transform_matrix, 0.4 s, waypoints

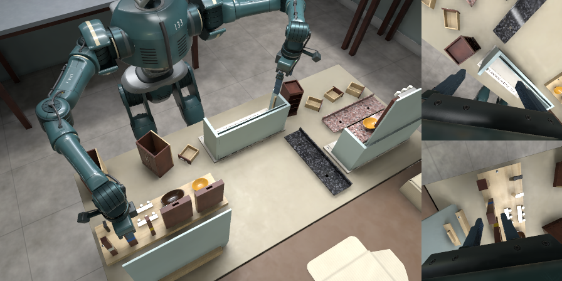R 599 -353 152, 0 0 -100, -100 0 0, 40. L 386 352 251, 0 -2 -100, 50 -86 1, 110. Base. Camera 1005 -293 1039, -52 28 -81, 48 88 0
right matrix: -0.004 -1.000 -0.001 0.599 -1.000 0.004 -0.001 -0.353 0.001 0.001 -1.000 0.152; gripper: 0.040
left matrix: 0.863 0.505 -0.003 0.386 0.505 -0.863 -0.017 0.352 -0.012 0.013 -1.000 0.251; gripper: 0.110
base: 0.000 0.000 0.000

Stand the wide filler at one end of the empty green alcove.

right matrix: -0.005 -1.000 -0.001 0.599 -1.000 0.005 -0.002 -0.353 0.002 0.001 -1.000 0.144; gripper: 0.011
left matrix: 0.863 0.505 -0.003 0.386 0.505 -0.863 -0.018 0.352 -0.011 0.014 -1.000 0.250
